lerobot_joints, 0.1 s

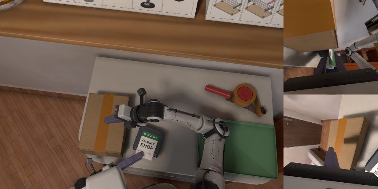R joints 50 39 -39 124 71 -78 94, 457 -42 201, 34 63 -70, -33 -61 -72, 0. L joints 29 41 -79 121 74 -7 51, 291 -113 79, 15 -98 -16, 2 -15 99, 30. Torso joints 303. Base. Camera 117 -50 1239, 35 -15 -92, -37 -93 1
{"right_j1.pos": 49.6, "right_j2.pos": 39.3, "right_j3.pos": -39.1, "right_j4.pos": 124.3, "right_j5.pos": 70.6, "right_j6.pos": -78.0, "right_j7.pos": 94.1, "right_grip.pos": 0, "left_j1.pos": 29.1, "left_j2.pos": 40.6, "left_j3.pos": -78.6, "left_j4.pos": 120.8, "left_j5.pos": 74.4, "left_j6.pos": -7.3, "left_j7.pos": 51.3, "left_grip.pos": 23, "t1.pos": 303.5, "forward.pos": 0.0, "left.pos": 0.0, "turn_left.pos": 0.0}

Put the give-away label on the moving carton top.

{"right_j1.pos": 49.7, "right_j2.pos": 39.3, "right_j3.pos": -39.1, "right_j4.pos": 124.3, "right_j5.pos": 70.7, "right_j6.pos": -78.1, "right_j7.pos": 94.2, "right_grip.pos": 0, "left_j1.pos": 28.3, "left_j2.pos": 40.7, "left_j3.pos": -77.4, "left_j4.pos": 121.2, "left_j5.pos": 74.0, "left_j6.pos": -8.3, "left_j7.pos": 51.6, "left_grip.pos": 0, "t1.pos": 303.0, "forward.pos": 0.0, "left.pos": -0.1, "turn_left.pos": 0.0}
